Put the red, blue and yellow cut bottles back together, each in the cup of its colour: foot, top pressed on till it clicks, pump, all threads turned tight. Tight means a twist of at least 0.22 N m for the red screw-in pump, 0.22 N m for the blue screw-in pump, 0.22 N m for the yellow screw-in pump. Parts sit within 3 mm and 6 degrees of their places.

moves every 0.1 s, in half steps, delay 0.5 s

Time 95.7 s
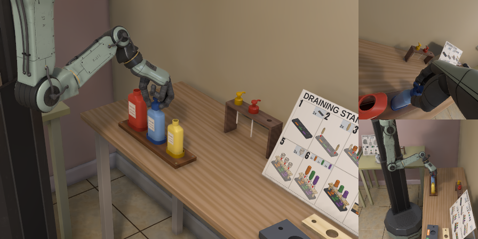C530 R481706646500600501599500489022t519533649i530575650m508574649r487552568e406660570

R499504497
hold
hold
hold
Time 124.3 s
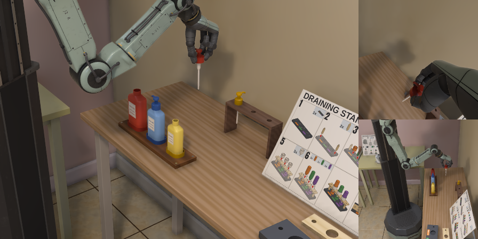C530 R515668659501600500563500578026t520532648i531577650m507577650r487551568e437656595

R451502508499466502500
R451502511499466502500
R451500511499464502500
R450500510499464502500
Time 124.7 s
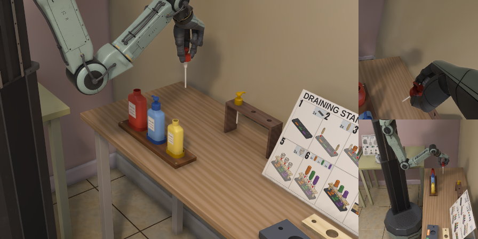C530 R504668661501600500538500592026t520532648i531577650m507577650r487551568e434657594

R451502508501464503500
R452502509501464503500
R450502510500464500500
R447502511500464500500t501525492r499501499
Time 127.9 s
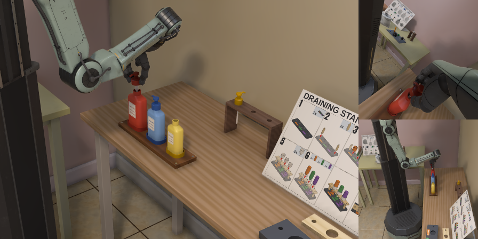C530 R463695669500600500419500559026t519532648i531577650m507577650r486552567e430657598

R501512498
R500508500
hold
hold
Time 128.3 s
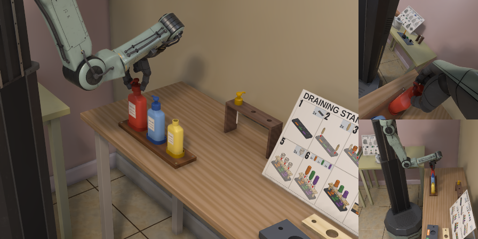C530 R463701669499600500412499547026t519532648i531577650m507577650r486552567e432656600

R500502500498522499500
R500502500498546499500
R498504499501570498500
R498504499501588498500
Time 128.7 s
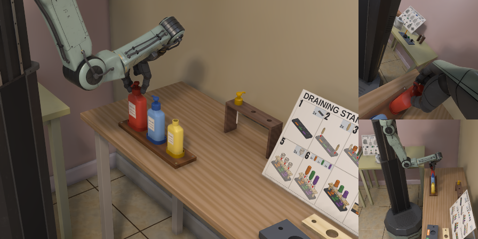C530 R463703669499600500411499546026t519532648i531577650m507577650r486552567e432656600

R499504497500590500500
R499504497501584498500
R500504500501580498500
R498504499501572498500
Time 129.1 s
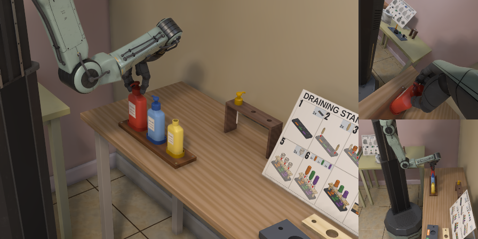C530 R463703669500600500424500565026t519532648i531577650m507577650r486552567e429657597

R499504497501564498500
R499504497500560500500
R498504499500558500500
R498504499498554499500
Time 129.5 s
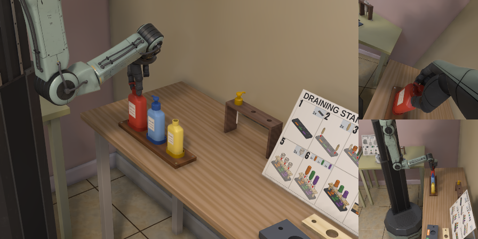C530 R463703669500600500480500598026t518532648i531577650m507577650r486552567e415660583

R499504497498552499500t504525493m500488495
R499504497500554500500
R499504497500554500500
R498504499500554500500
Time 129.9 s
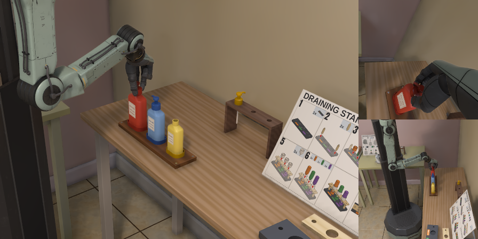C530 R463703669499600500528500596026t518532648i531577650m507577650r486552567e406660574

R498504499498554499500
R498504499498554499500
R498504499500558500500
R498502499499564502500
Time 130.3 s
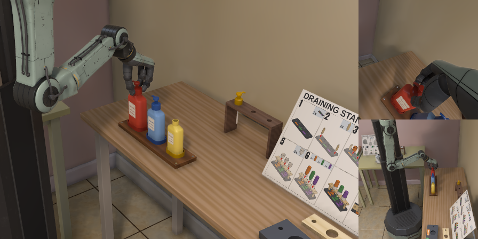C530 R463704669500600501564500577026t519532648i531577650m508577650r486552567e405659569

R498502499497568501500
R500504500497574501500
R500504500499582502500
R498502499497582501500
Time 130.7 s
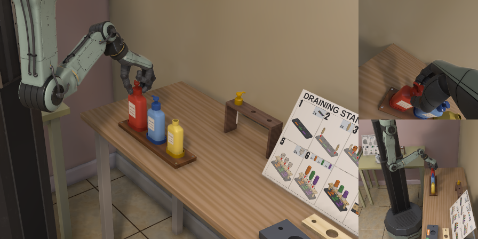C530 R463704669500600501589499545026t519532648i531577650m508577650r486552567e408660570

R498502499497570501500
R500502500498550499500
R500502500498524499500
R498502499499506502500
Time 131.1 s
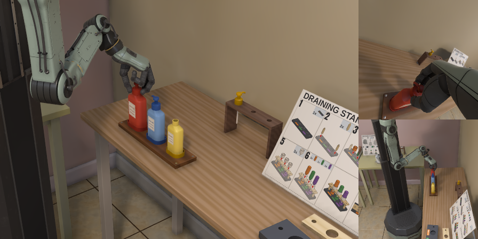C530 R463704669500600501600500493026t519532648i531577650m508576649r486552567e412660581

hold
hold
Rt501515497i499492498m500493498
Rt500503500i500499500m500499500
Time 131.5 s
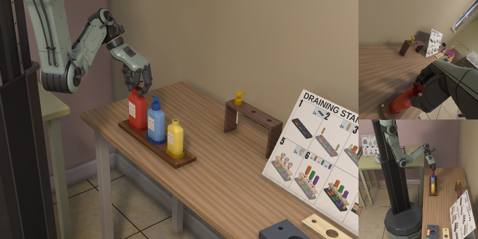C530 R463704669501600500587499451026t519532648i531577650m508576650r486552567e415659596

Rt500499500i500501500m500501500
hold
Ri500501500m500501500
Rt500499500m500501500
Rt500496500i500504500m500504500
Rt500492500i499510500m500510500r500498505
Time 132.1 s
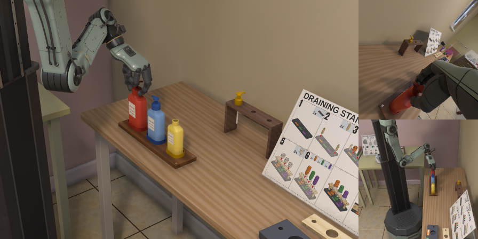C530 R463704669500600500587500450028t519530649i531578650m508577650r486552567e416659597

Ri499511500m500511500r501497508
Rt500497500i500506500m500507500r501497508
Rr500499506
Rr500499505
R500498500500492500500
R500498500500472500500
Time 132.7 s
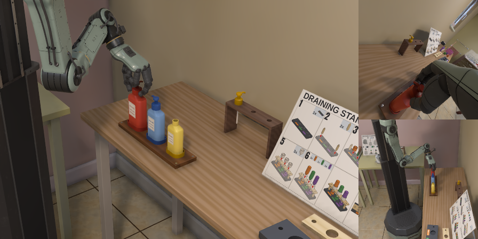C530 R463704669500600500587500450038t519526649i531583650m508583650r486552568e416659597

R500500500500450500500
R501500498500430500500
R501498498500420500500
R500498500502422501500
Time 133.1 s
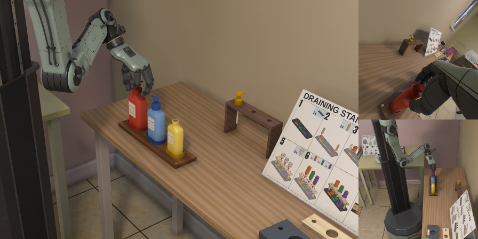C530 R463704669500600500587500451048t519523649i531590650m508590650r486548579e416659597

R500500500503430499500
R500500500503434499500
R500498500503438499500
R500498500503442499500
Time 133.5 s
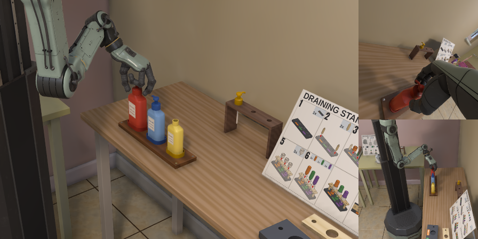C530 R463704669500600499599500483048t519523649i531590650m508590650r487548579e414660587

R498500499502446501500
R500500500500448500500
R500500500500448500500
R500500500502448501500
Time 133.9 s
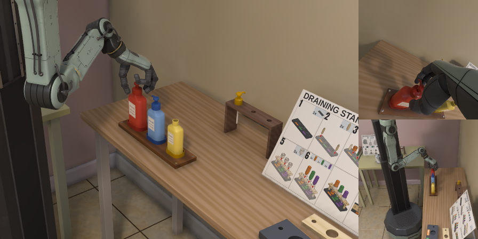C530 R463704669500600499593500538048t519523649i531590650m508590650r487548579e410660573

R500498500502448501500
R500498500500448500500
R500500500500446500500
R502500501500442500500
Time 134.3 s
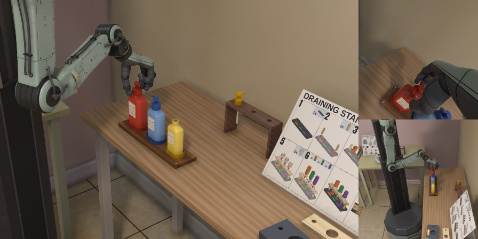C530 R463703669500600500568500573048t519523649i531590650m508590650r487548579e406659569

R500500500500440500500
R500500500500438500500
R501500498499430502500
R501500498497424501500
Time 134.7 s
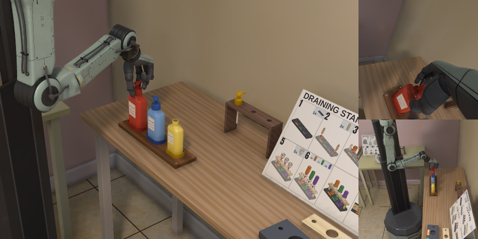C530 R463703669500600500534500594048t519523649i531590650m508590650r487548579e405660572

R500500500497418501500
R499500502499410502500
R500500500499412502500
R500500500497428501500
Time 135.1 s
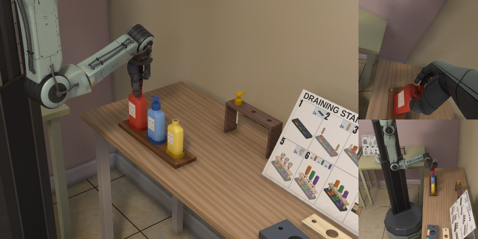C530 R463703669501600501489499599048t519523649i531590650m508590650r487548579e411660579

R500500500497450501500
R498498499497476501500
hold
R499500497
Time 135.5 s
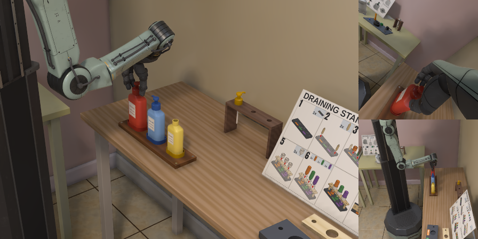C530 R463703669500600501432500574048t519523649i531590650m508590650r487548579e425659592

R501500498500500500500
hold
hold
Rt500503500i500496500m501497500
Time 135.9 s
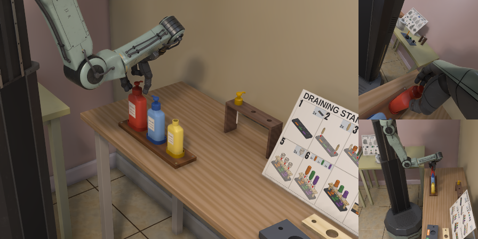C530 R463703669500600500409500542048t519523649i531590650m508590650r487548579e433656601

Rt500505500i500494500m501495500
Rt500505500i500494500m500495500
Rt500504500i500494500m500495500
Rt500504500i500494500m500495500
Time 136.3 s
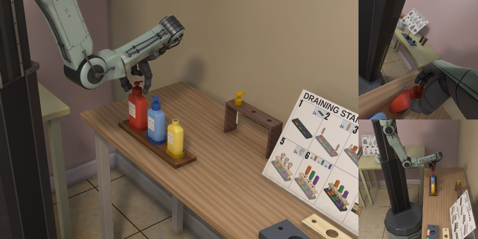C530 R463703669500600500409500542048t519523649i531590650m508590650r487548579e433656601

Rt500504500i500494500m500495500
Rt500504500i500494500m500495500
Rt500499500i500498500m500495500
Rt500503499i500497499m500499499
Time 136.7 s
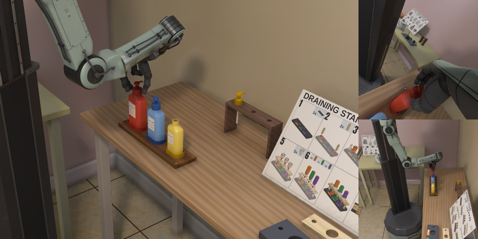C530 R463703669500600500409500542039t519527649i531584650m508585650r487548579e433656601

Rt501514497i499493498m500495498r500501498
Rt502522495i499491497m499493497r500500496
R500500500t502520495
R500500500500508500500t502519495i498490497m499491497r500500497
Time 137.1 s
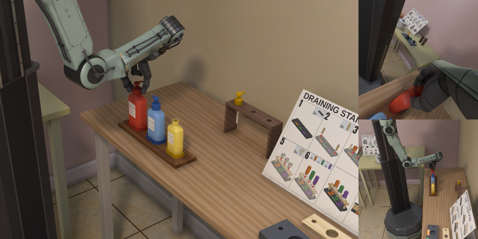C530 R463703669500600500409500542030t519529649i531578651m508580650r487548579e433656601

R500500500500528500500t502519495i498489497r500500497
R500500500500552500500t502519495m500490497r500500497
R500500500501576498500t502521494m500490496r500501497
R500502500501590498500t503524493i498487496m500489496r500501497
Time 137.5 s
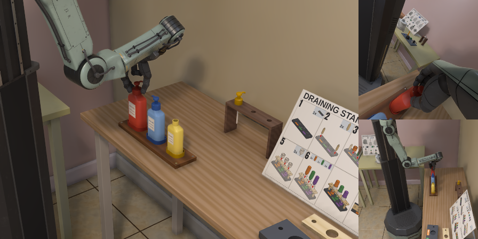C530 R463703669500600500409500542028t519531649i531577650m508579650r487549578e433656601

R500502500500590500500t503526492m500488495r500501497
R500502500500584500500r500501497
R500502500501576498500
R500500500501568498500r500501498
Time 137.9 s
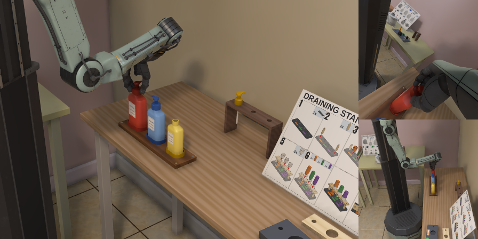C530 R463703669500600500420500560027t519532648i531576650m508578650r487548573e429658597

R500500500501564498500
R502502501501560498500
R502502501501556498500
R501500498501552498500
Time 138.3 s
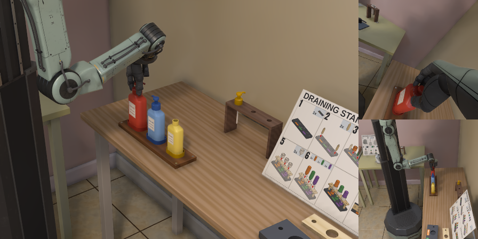C530 R463703669499600499474501597026t519532648i531576650m508578650r487550570e415660583

R501500498501552498500
R500500500501552498500
R500502500500552500500
R500502500500552500500
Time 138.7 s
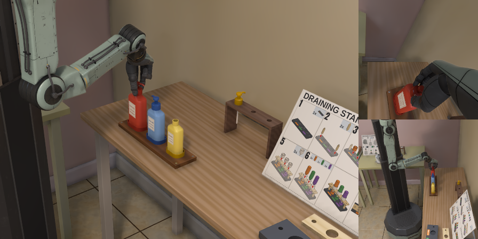C530 R463703669499600500524500597026t519532648i531576650m508578650r487551568e407660574

R500500500498552499500
R500500500498556499500
R502500501500560500500
R500500500500560500500t504525493i497486496r500501500
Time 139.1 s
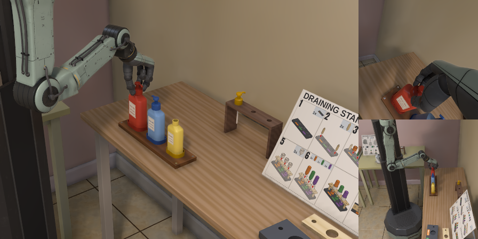C530 R463703669500600500560500580026t519532648i531576650m508578650r487551568e405659569

R500500500500556500500
R500500500500550500500
R499500502498530499500
R499500502498510499500
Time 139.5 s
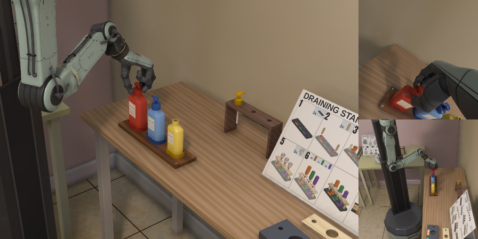C530 R463703669500600500587500549026t519532648i531576650m508578650r487551568e408660571

hold
R501500498
hold
hold
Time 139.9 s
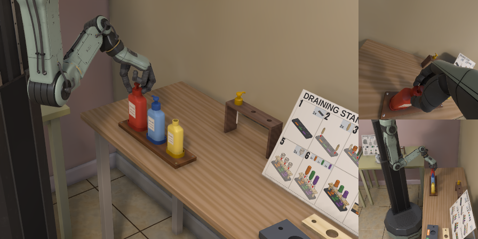C530 R463704669500600501600500506026t519532649i531576650m508578650r487552568e412660580

Rt502514497i499492498m500493498
Rt500501500i500499500m500499500
Rt500499500i500501500m500501500
hold
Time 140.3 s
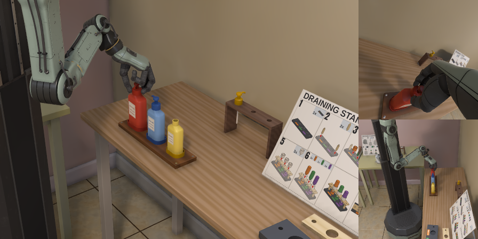C530 R463704669501600500600499504026t519532649i531576650m508578650r487552568e412660581

Ri500501500m500501500
Rt500500499i500501500m500501500
Rt500496500i499505500m500505500
Rt500492500i499511499m500509500r500498505
Rt500490500i499513499m500511500r500499506
Rt500491500i500511500m500509500r500499506
Rt500496500r500499506
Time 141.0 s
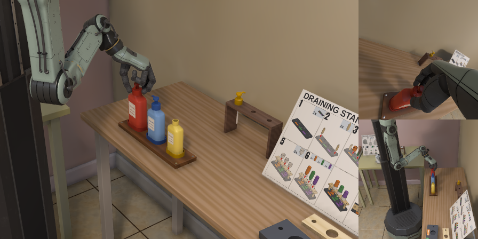C530 R463703669501600500600499504031t519529649i531578651m508580650r487552568e412660581

Ri500502500r500498505
Rr500499504
hold
R500500500500492500500
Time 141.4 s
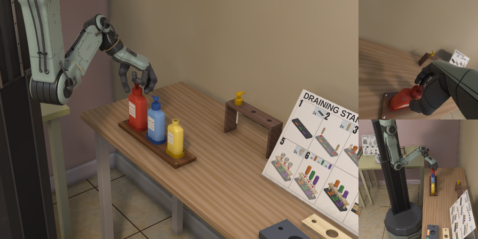C530 R463704669501600500600499504050t519521649i530590650m508590650r487550573e412660581

R500500500499474502500r500500501
R500500500500456500500
R500498500502444501500
R499500497502438501500
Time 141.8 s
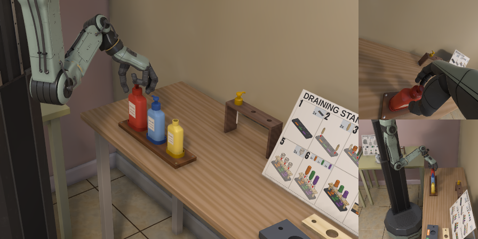C530 R463704669501600500600499504056t519518649i530594650m508594650r487549579e412660581

R500500500503440499500
R499500502501444498500
R500500500500446500500
R500500500502448501500
